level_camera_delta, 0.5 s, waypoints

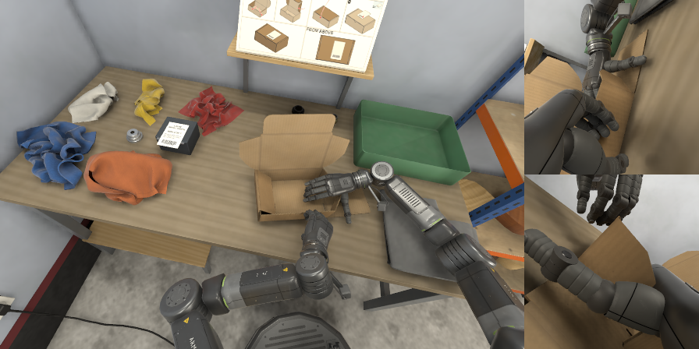R 243 743 406, -53 84 9, -82 -48 -32, 62, tips 122 24 41, 22 106 124, 5 96 125, -13 87 121, -29 103 103. L 187 689 263, -18 87 45, -62 26 -74, 31, tips 15 -24 125, 21 -70 126, 4 -70 125, -13 -70 121, -27 -73 109. Base. Camera 734, 5 83 55, 100 -6 0

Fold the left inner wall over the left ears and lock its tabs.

R494512500500500501497t501501495i501501499m497494500r500500500l501501500 L498502514500501500499t500499500i500499500m500500499r500499500l500500500 B501500500
